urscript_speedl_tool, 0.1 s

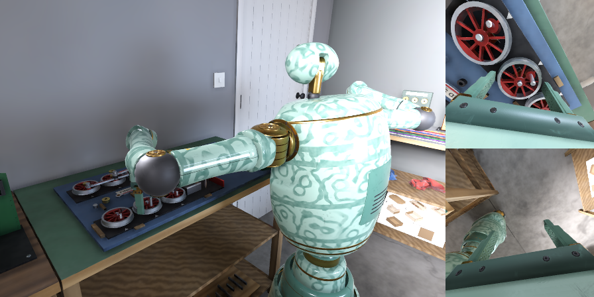R 623 376 1293, 0 100 2, 88 -1 48, 98. L -239 462 782, 0 100 0, -10 0 -99, 98. Base. Camera 508, 0 33 94, 100 -1 0

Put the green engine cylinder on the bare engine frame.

speedl(in_tool([0.000, 0.000, 0.000, 0.00, 0.00, 0.00]), a=5) # right
rq_move(29) # right
speedl(in_tool([0.006, -0.004, -0.165, 0.00, 0.00, 0.00]), a=5) # left
rq_move(84) # left
set_base([0.000, 0.000, 0.00])
